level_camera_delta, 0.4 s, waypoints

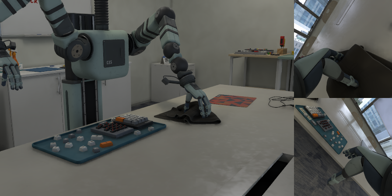R -450 167 1024, 0 100 0, 78 0 -62, 81, tips 13 -10 103, 18 89 104, 3 90 105, -11 90 102. L 185 308 1179, 0 100 -1, -68 1 73, 80, tips 12 9 103, 17 -84 106, 4 -83 106, -11 -83 103. Base. Camera 334, 0 20 98, 100 1 0

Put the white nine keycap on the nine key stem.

R499500500 L500497500500500500497t500497501i500498499m500499500r500499499 B500500500
